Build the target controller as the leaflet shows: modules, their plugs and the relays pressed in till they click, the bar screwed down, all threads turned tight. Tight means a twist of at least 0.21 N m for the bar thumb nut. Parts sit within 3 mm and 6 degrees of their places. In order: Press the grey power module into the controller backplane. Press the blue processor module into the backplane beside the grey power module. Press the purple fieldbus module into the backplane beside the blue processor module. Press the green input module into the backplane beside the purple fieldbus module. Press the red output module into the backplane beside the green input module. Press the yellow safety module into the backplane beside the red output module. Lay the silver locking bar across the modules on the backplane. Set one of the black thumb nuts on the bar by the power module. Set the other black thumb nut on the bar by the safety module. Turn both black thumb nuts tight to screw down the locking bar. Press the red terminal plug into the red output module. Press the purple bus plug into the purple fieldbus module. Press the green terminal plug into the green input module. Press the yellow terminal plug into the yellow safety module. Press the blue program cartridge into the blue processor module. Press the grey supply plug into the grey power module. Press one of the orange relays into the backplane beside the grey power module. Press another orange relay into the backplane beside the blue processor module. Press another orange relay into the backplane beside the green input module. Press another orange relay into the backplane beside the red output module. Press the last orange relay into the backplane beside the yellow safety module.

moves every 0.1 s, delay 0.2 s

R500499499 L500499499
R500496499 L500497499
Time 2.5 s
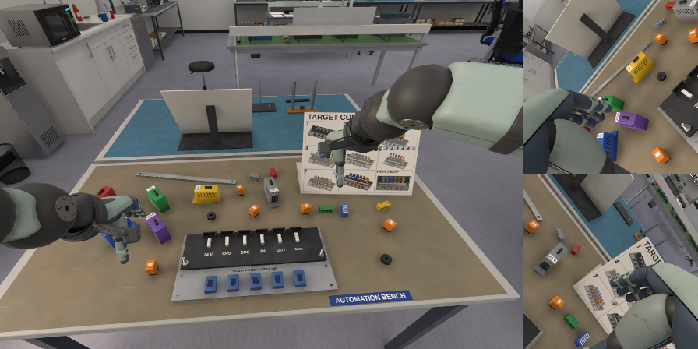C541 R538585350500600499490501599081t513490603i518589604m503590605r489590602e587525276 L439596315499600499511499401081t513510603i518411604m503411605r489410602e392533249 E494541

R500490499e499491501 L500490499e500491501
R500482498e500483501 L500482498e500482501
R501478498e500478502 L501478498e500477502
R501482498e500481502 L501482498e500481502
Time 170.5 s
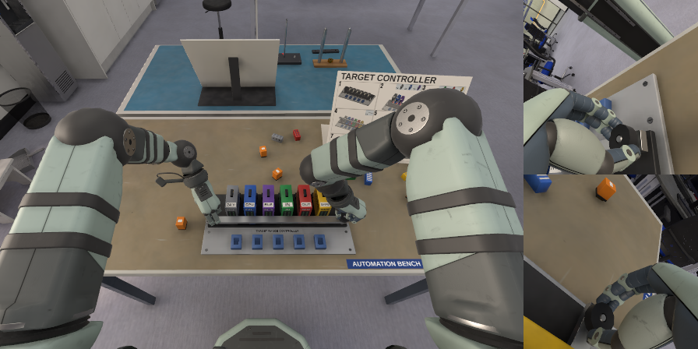C553 R560656328495600500599504484022t509521604i520555605m508556605r492536547e553550304 L462657328507600500446504584021t518476604i518441605m505443605r491463546e442559306 E500553

R498499497499513501500 L499499495501521501500
R498499498498525501500 L499499495502540501500t493468484
R498499498498522501500 L499498496501535501500
R497499497499511501500
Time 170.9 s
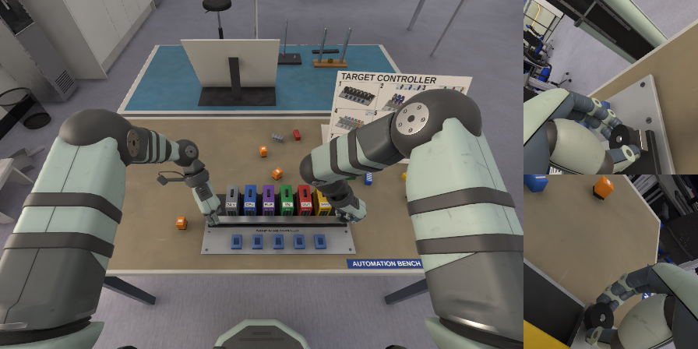C553 R560656328495600500596504473022t510521604i520555605m508556605r492536547e553552305 L463657328506600500463502593021t518476604i518441605m505443605r491463546e449560307 E500553

Rt515536482m496481491 Lt490468484
hold
L498499496500503501500
R498499497i497481492m501484493 L498499496500514501500t488468484
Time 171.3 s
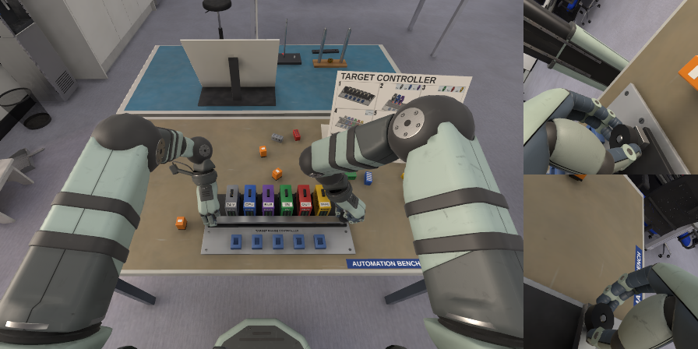C553 R559656328495600499592504460021t510522604i520555605m503555605r492536547e553553305 L463657328506600499484502599021t519476604i518441605m504444605r491463546e452561307 E500553

L498499496501526501500
L498499496501523501500
hold
hold
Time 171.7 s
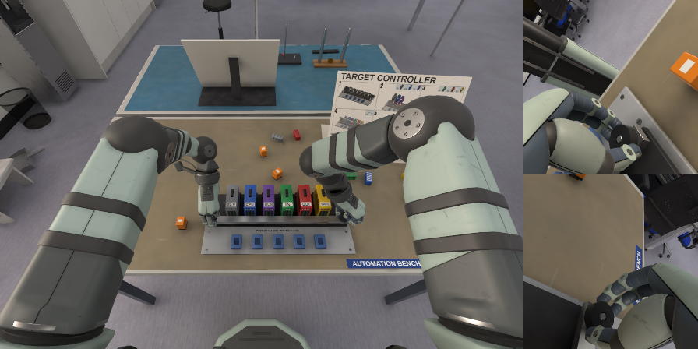C553 R559657328495600499592505460021t511522604i520556605m503555604r492536547e553553305 L463657328506600499508500600021t520476604i518441605m504444605r491463546e459562306 E500553

L497498497t489473488i500514496m501512494
L497497497500499501500t494490497i500505499m501504498
L496491496499493501500t500501500i499500500m500499500
L494486497499486501500i499499500
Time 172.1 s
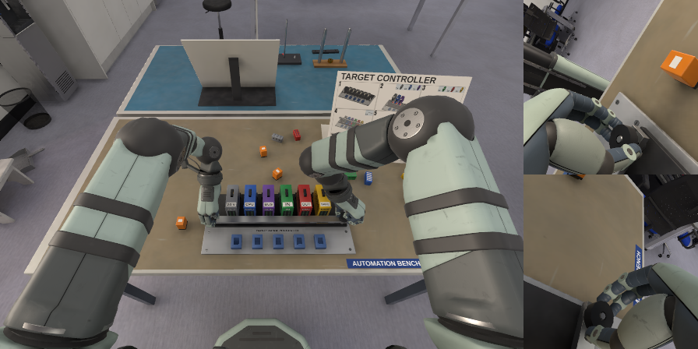C553 R559657328495600499592504460021t512522604i520556605m504555604r492536547e553553305 L463657328507600499509500600021t520476604i519441605m504444605r491463546e459562306 E500553

Rt513535483i497479493 L495488498499473501500t501499500
L496495498498461501500t499503500i500496500m500498500r500501502
L497499498497455500500t496507500i501493500m501494500r500501504
Ri494478491 L497500498497454500500t495508500m501493500r500501505
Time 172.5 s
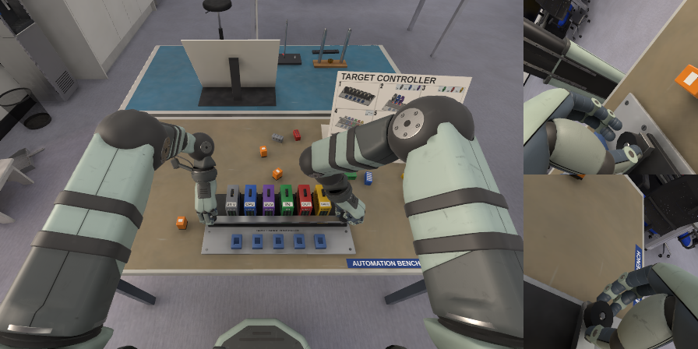C553 R559657328495600499592505460021t512522604i522556605m504555605r492536547e553554306 L461653328506600499481502598023t520477604i518440605m504443605r491464546e449558307 E500553

L499500499497454500500t495506500i502496500r500501505e463489494
L501499499497454500500i501500500r501501504
Rt511535483i500478492m501486494 L502499498497454500500t498501500r501501504
L502500498498456500500i500502500
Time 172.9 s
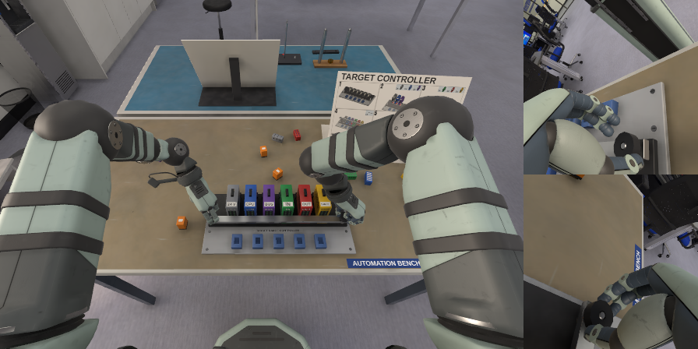C553 R560657328495600499592504460021t513522604i516557605m504554604r492536547e553554306 L461653328506600499424505565037t515485604i519434605m505436605r491465552e434553304 E500553

L503504499498466500500t499500500
L503508499499477500500
Rt508535483i499477491 L503509500500487500500
L502506500500493500500
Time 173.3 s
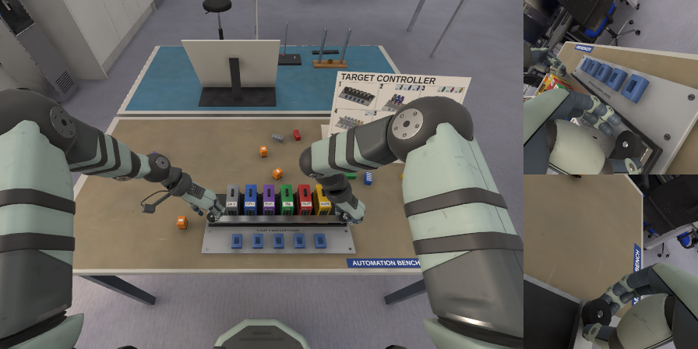C553 R560657328495600499591504460021t515522604i518557606m506554605r492536547e554554306 L462654328506600498401506515037t513486604i520435605m505436605r492466555e428549302 E500553

R500499501501501500500 L501503499
R500499502
hold
Rt506534483i495476490
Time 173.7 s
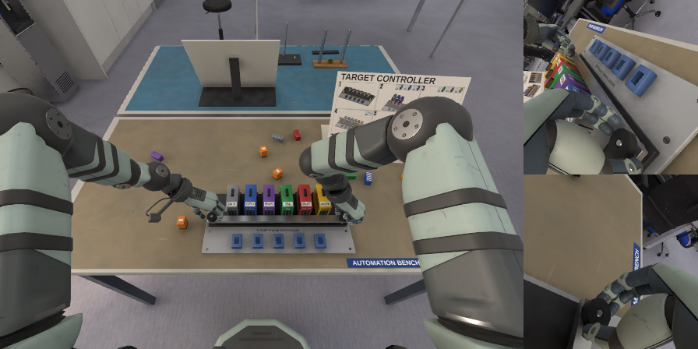C553 R559657328495600499591504459021t515522604i521557606m506553604r492536547e554554306 L462657328506600499400506505037t513486604i520435605m505436605r492466555e427550303 E500553

Lt500499500i500501500m500501500
Lt500495500i500504500m500505500
Rt507534484i501477492 Li500505500
Lm500505500
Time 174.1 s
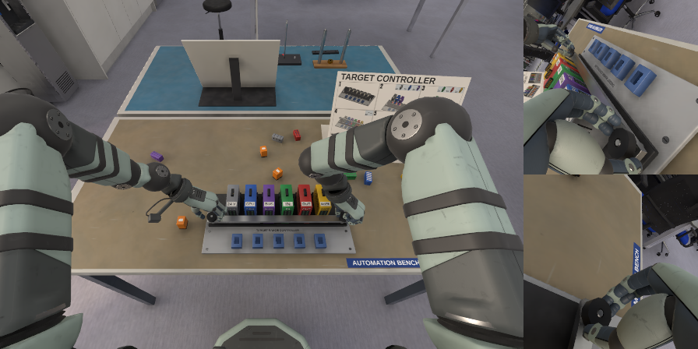C553 R559657328495600499591504459020t515522604i514557605m505553604r492536547e553554306 L462657328506600499400506506035t513484604i520437605m505437605r492466555e427550302 E500553

Lt500496500i500504500m500505500
Rt505534484 Li500504500m501500500
Lt500497500i500504500
Lt500501500i500502500
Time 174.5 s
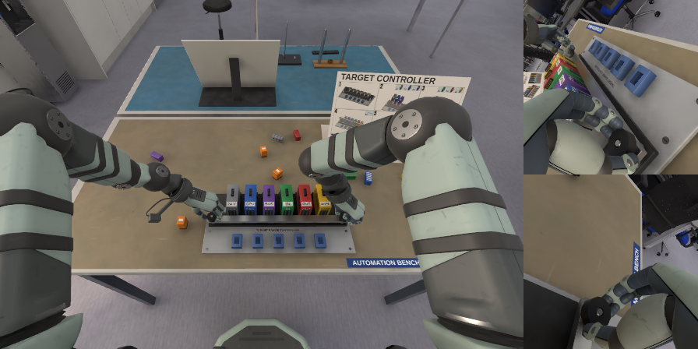C553 R559657328495600499591504459020t515522604i517558606m505553604r492536547e553554306 L462657328506600499400506506026t513480605i520442605m506440605r492466555e427550303 E500553

Rt504533484i500476491 Lt500488497i499505499m499508498r500500499
Lt502477493i499511497m499514496r500500497
Lt502475491i499512496m499514495
L500499500t502475491i499513496m500514495
Rt503533485m499488495 L500499500500501500500t502475491m500515494r500500498
L500499500500502500500t502475490i498513496r500500498
